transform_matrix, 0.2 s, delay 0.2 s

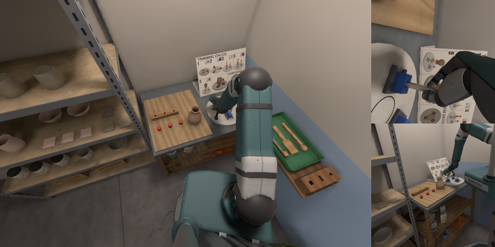R 697 68 109, 57 -45 -69, 62 79 0, 1, tips 15 36 124, 16 58 125, 7 45 63. Camera 8 185 869, 52 9 -85, 17 -99 0
matrix: -0.540 0.619 0.570 0.697 0.429 0.785 -0.447 0.068 -0.724 0.003 -0.689 0.109; gripper: 0.001; thumb: 0.015 0.036 0.124; index: 0.016 0.058 0.125; middle: 0.007 0.045 0.063

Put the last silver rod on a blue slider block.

matrix: -0.538 0.620 0.571 0.698 0.429 0.785 -0.448 0.068 -0.725 0.004 -0.688 0.104; gripper: 0.000; thumb: 0.017 0.042 0.122; index: 0.017 0.053 0.124
